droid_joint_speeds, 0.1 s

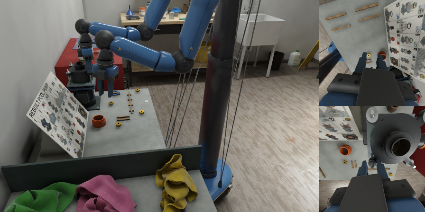R joints -7 23 83 0 -106 0, 565 -158 241, 0 0 -100, 12 -99 0, 29. L joints -6 8 106 0 -110 68, 490 175 258, 8 0 -100, 88 -47 7, 32. Torso joints 833. Base. Camera 483 1106 724, -20 -84 -50, -97 23 1

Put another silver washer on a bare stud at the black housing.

[0.00, 0.00, 0.00, 0.00, 0.00, 0.00, 0.63, 0.00, 0.00, 0.00, 0.00, 0.00, 0.00, 0.66, 0.000, 0.000, 0.000, 0.00]
